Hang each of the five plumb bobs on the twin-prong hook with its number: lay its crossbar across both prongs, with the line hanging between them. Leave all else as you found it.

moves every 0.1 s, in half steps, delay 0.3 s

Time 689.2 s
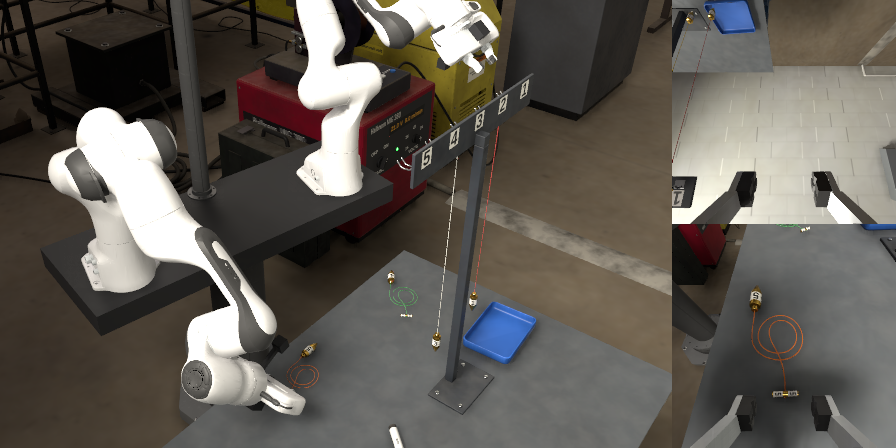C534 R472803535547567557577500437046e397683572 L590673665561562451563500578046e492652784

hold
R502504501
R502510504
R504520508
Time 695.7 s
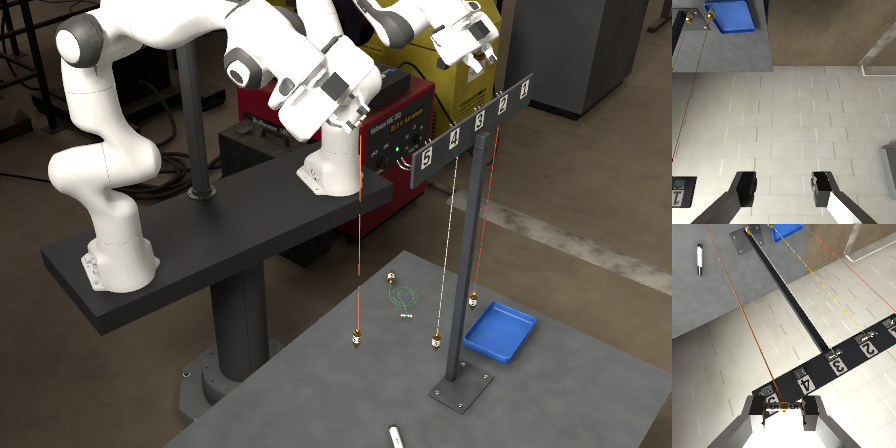C534 R512654555573562472563454563029e380644633 L590673665561562451563500578046e492651783

R526502443475496515500
R519500457483498510500
R511498473489498505500
R505500489
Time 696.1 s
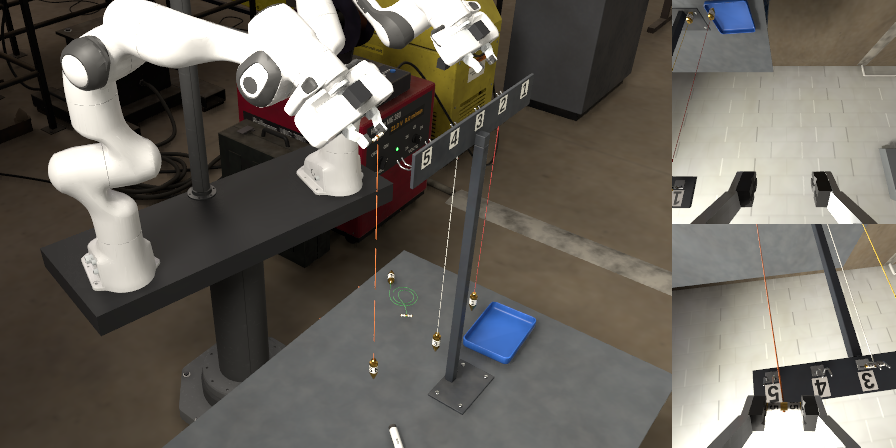C534 R520654538566560454563490577029e387648617 L590673665561562451563500578046e492651783

hold
hold
hold
hold
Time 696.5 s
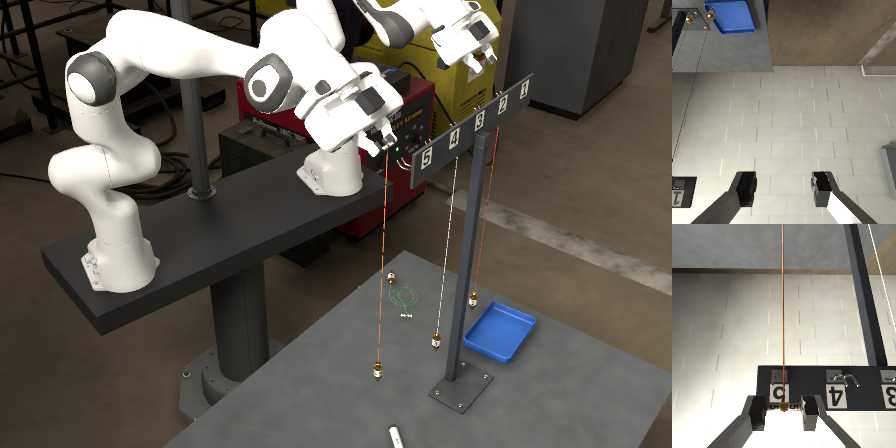C534 R523654531563559449562500578029e390650611 L590673665561563451563500578046e492651783

R502498497
R502498494
R505500489
R507500486
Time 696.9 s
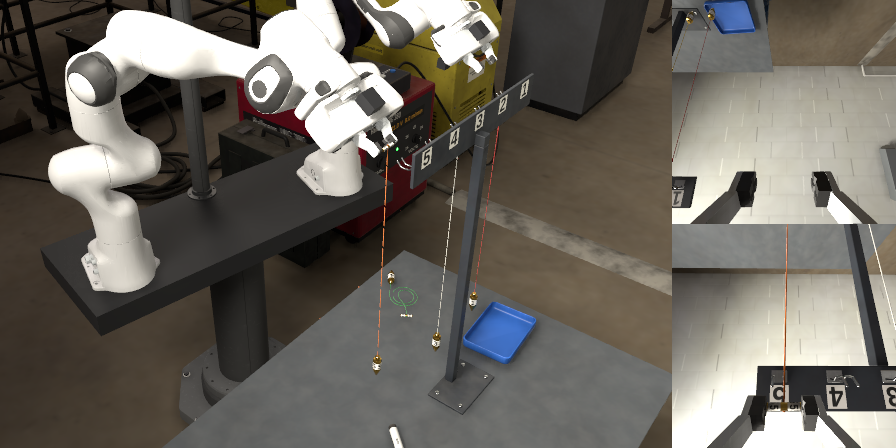C534 R523655531563559449562500578029e390650611 L591673665561563451563500578046e492651783

R510502485
R509500487
R511498488
R512500489
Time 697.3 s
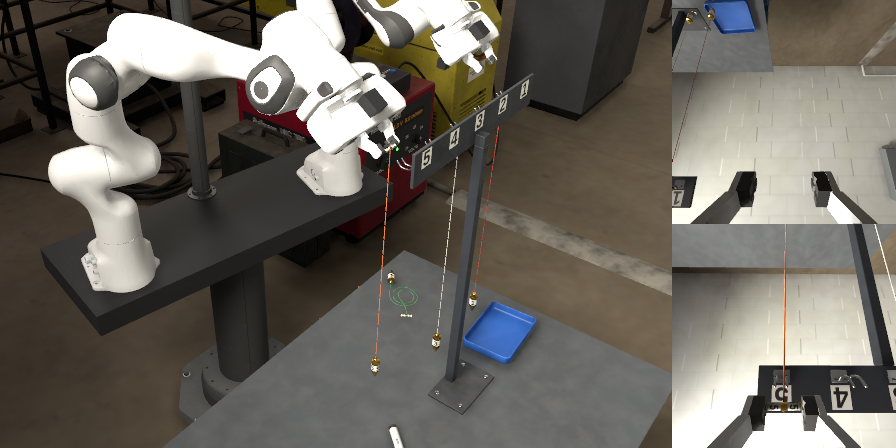C534 R524654529563559449563500578029e392652608 L590673665561563451563500578046e492651783

R513504487
R514506490
R514508490
R513510492498502499500
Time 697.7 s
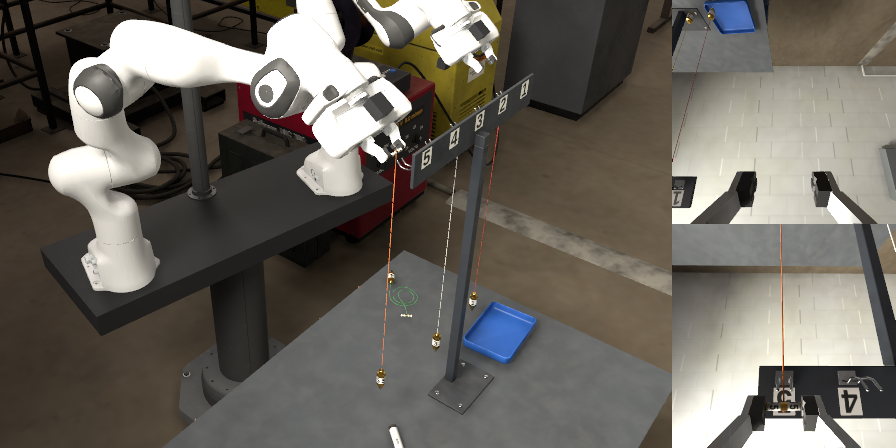C534 R526654526563559449563500578029e394654605 L591673665561563451563500578046e492651783

R511510491
R509510494
R503508495
R501504498
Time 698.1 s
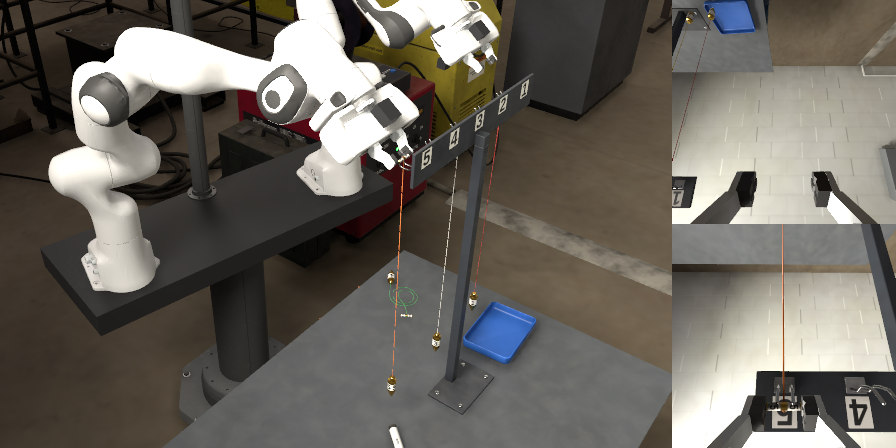C534 R529656524563559449563500578029e397656602 L590673665561563451563500578046e492651783

hold
hold
hold
hold
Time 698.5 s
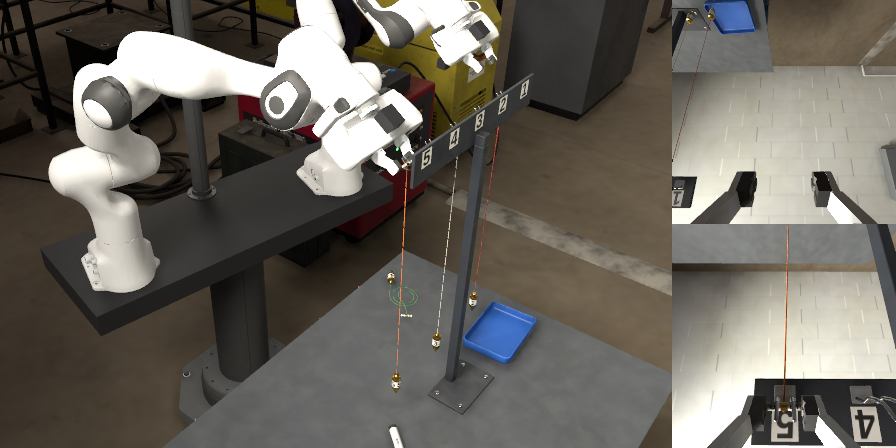C534 R530658523563558448563501578029e398657601 L590673665561563451563500578046e492651783

R500500500502500501517
hold
hold
hold
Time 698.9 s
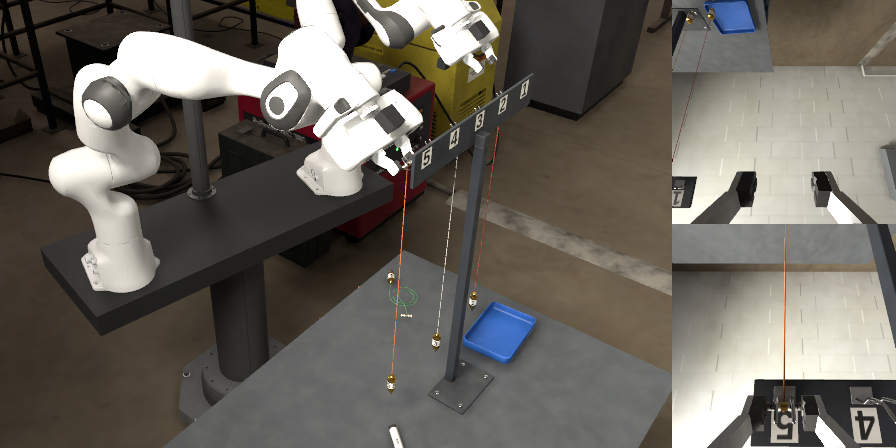C534 R531658523563558449563501578029e398657601 L591673665561563451563500578046e492651783

R500500500
hold
hold
hold
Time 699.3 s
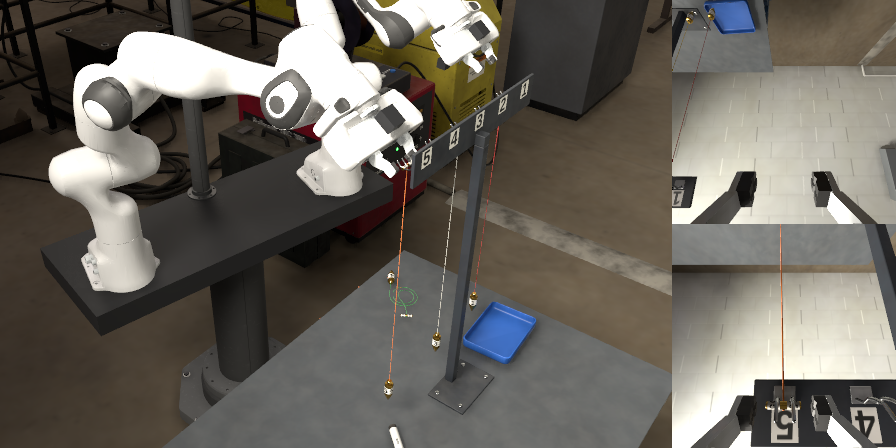C534 R531658523562559449563500578046e398658601 L590673665561563451563500578046e492651783

hold
hold
hold
hold
